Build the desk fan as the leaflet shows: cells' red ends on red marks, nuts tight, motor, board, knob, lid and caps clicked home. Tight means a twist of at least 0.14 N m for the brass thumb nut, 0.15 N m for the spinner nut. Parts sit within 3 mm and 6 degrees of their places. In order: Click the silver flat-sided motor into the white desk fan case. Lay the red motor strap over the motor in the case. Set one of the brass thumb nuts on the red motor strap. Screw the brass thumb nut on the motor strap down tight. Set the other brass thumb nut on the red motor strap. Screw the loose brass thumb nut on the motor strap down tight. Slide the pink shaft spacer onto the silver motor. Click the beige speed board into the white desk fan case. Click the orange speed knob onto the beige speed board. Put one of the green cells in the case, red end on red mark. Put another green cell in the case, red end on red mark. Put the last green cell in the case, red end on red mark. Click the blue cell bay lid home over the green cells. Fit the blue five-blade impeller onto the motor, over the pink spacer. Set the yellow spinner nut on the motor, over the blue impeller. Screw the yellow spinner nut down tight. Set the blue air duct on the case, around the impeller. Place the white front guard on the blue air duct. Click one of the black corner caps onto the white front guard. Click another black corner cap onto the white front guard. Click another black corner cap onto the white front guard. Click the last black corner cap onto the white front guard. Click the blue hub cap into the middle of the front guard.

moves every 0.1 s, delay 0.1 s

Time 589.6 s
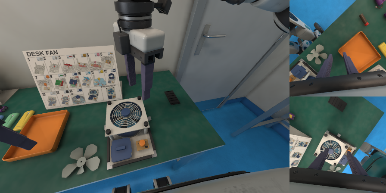C546 R500553309499600500557501418070e574499302 L410580276500600500406500534039e365532219 E490546

R559499496
R559501496
R559501496
R560501496e548516474
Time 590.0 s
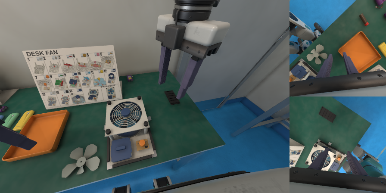C546 R525552307499600501557501418070e597504296 L410580276500600500406500534039e365532219 E490546

R560501496e545516470
R559501496
R559501496
R558501497
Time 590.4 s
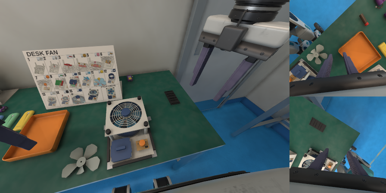C546 R551552305499600500557501418070e618512283 L410580276500600500406500534039e365532219 E490546

R550501497e525515468
R540501497e519504468
R536501498e515499468
R533500499e512499471
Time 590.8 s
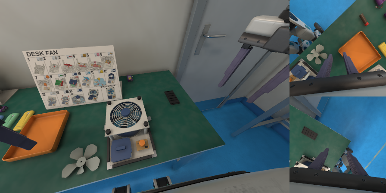C546 R572552304499600500557501418070e630519268 L410580276500600500406500534039e365532219 E490546

R529500499e509499476
R526500498e507498478
R518500498e505499484
R508500499e502500493
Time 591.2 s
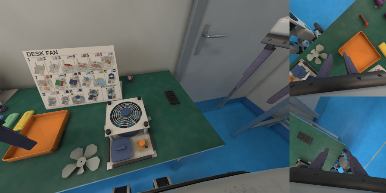C546 R586552303499600500557500418070e634519256 L410580276500600500406500534039e365532219 E490546

hold
R500500501
hold
hold
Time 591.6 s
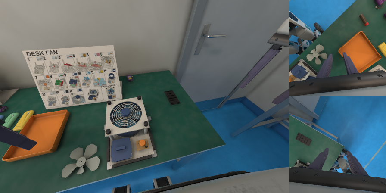C546 R588552303500600500557500418070e634518255 L410580276500600500406500534039e365532219 E490546

hold
hold
hold
hold
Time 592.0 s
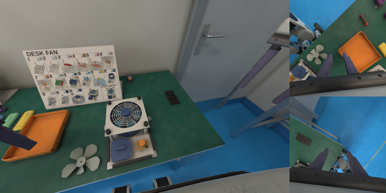C546 R588552303500600500557500418070e634518255 L410580276500600500406500534039e365532219 E490546

hold
hold
hold
hold
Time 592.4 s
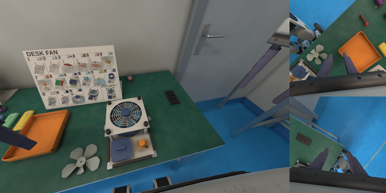C546 R588552303500600500557500418070e634518255 L410580276500600500406500534039e365532219 E490546

done
